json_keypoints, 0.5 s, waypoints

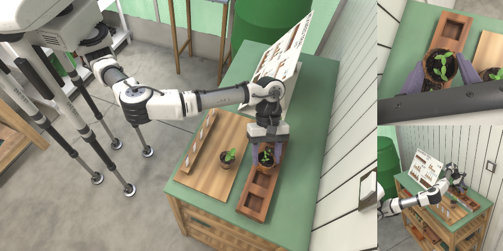R 899 -188 135, 21 -52 -83, -93 -37 0, 55. Base. Camera 798 -558 802, -21 53 -82, 95 31 -5
{"arm": {"points": [873.5, -125.9, 234.4, 933.8, -174.2, 135.1, 863.7, -202.1, 134.8]}, "base": [0.0, 0.0, 0.000]}

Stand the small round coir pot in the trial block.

{"arm": {"points": [898.6, -140.8, 193.2, 945.1, -200.3, 94.0, 878.8, -213.8, 94.1]}, "base": [-0.1, 0.1, 0.000]}
